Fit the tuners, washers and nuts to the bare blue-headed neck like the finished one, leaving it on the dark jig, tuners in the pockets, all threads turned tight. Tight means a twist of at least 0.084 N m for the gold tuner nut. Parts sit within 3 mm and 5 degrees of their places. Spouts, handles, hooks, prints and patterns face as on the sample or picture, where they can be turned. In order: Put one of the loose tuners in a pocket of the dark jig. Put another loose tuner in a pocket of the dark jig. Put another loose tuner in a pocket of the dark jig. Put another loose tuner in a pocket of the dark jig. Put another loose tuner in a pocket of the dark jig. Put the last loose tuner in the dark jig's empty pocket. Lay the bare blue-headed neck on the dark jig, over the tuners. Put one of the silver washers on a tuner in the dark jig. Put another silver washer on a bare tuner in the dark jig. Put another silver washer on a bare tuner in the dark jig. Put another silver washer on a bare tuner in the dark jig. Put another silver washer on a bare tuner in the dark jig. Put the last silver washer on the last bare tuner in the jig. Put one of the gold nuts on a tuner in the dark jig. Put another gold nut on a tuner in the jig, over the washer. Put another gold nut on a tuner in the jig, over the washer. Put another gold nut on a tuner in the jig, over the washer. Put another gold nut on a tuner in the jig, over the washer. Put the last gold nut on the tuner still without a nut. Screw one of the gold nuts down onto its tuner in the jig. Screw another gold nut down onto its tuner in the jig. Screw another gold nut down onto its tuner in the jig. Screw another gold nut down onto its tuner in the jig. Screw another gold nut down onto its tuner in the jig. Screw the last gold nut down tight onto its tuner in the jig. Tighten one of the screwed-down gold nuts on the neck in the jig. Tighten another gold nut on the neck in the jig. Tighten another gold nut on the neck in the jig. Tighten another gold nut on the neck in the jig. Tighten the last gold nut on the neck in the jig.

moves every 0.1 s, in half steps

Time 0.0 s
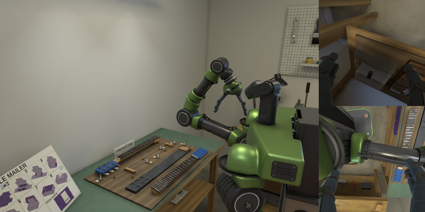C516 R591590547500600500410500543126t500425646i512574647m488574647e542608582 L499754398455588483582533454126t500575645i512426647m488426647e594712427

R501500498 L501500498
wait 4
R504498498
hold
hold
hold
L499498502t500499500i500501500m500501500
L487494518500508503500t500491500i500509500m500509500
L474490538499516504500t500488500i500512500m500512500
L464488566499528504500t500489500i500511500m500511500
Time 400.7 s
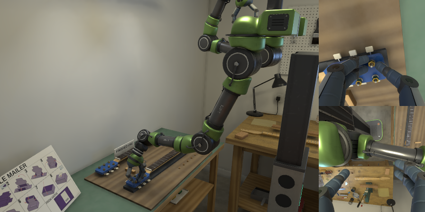C516 R618481608512598487417517554090t500446646i512553647m488553647e578509646 L471685543501600500425501434012t500515645i512486646m488486647e554612504

L501504496499358502500
L501504496497382500500t500496500i500504500m500505500
L501502496497422500500t500501500i500505500m500505500
L502500497t500501500m500501500
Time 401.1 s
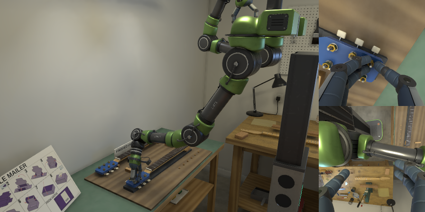C516 R618481608512598487417517554090t500446646i512553647m488553647e578509646 L470686543500600500475500403005t500513645i512491647m488491647e543606511

Lt500499500i500499500m500502499
Lt500496499i500501499m500504498
Lt500493498i500504498m500506498
Lt500496498i500503499m500504498
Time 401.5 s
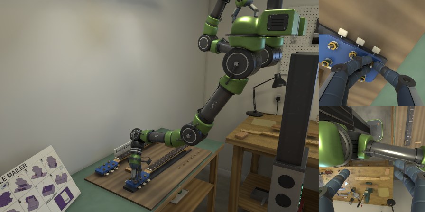C516 R618481608512598487417517554090t500446646i512553647m488553647e578509646 L471686543500600499479499402002t500511645i512492646m488491647e542605512

L502500497500512500500
L501500498500530500500t500497498m500504498
L501500498500562500500t500497499
L501500498500594500500
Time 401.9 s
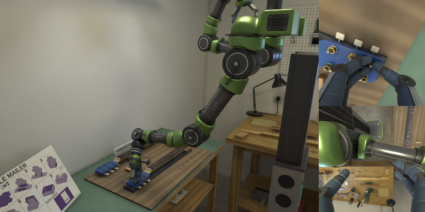C516 R618481608512598487417517554090t500446646i512553647m488553647e578509646 L470686543500600499461500408000t500509644i512492646m488494645e544606511

L501500498500620500500
L501502498500634500500
L503502500500640500500
L504502498500642503500
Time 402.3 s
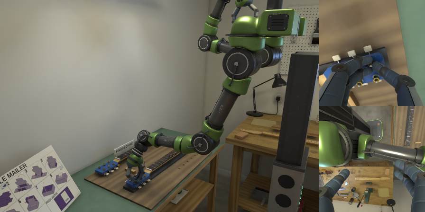C516 R618481608512598487417517554090t500446646i512553647m488553647e578509646 L470686543501600500411501455000t500509644i512492646m488496644e554612504

L504500498500640503500
L504500498500634503500
L501500498500616503500m500499501
L500500497502576504500t500501500i500498500m500496501
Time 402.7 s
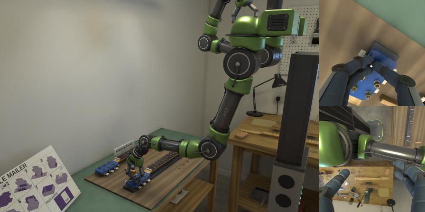C516 R618481608512598487417517554090t500446646i512553647m488553647e578509646 L470686544501600499402501522000t500509644i512493646m488496645e560615497

L500498497502532504500t500504501i500494501m500492502
L500486497500490503500t500506502i500492501m500490502
L501476498502460501500t500506502m500490502
L501466498500444500500t500504501
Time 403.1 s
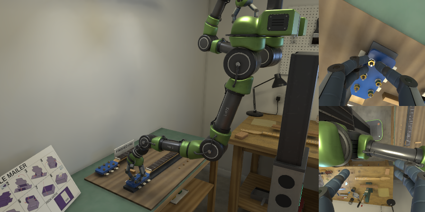C516 R618481607512598487417517554090t500446646i512553647m488553647e578509646 L470684543500600500402500519012t500515646i512486647m488486647e561615496

L501466498502444501500i500499500m500498500
L501474498500460500500
hold
hold
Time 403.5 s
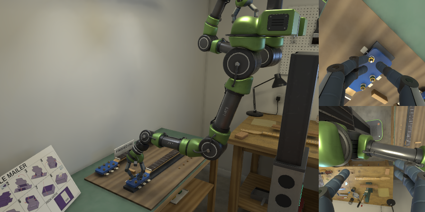C516 R618481608512598487417517554090t500446646i512553647m488553647e578509646 L470680543500600500400500498014t500517646i512485647m488485647e561615497

hold
hold
L501496498500482500500
L501494498500462500500
L503490500500436500500
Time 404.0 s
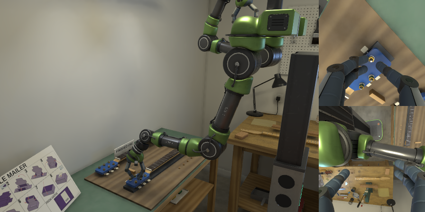C516 R618481607512598487417517554090t500446646i512553647m488553647e578509646 L470680543500600500400500490014t500517646i512485647m488485647e560614498

L503488500500416500500
L503488500500404500500
L502486501499398502500
L503488500499396502500
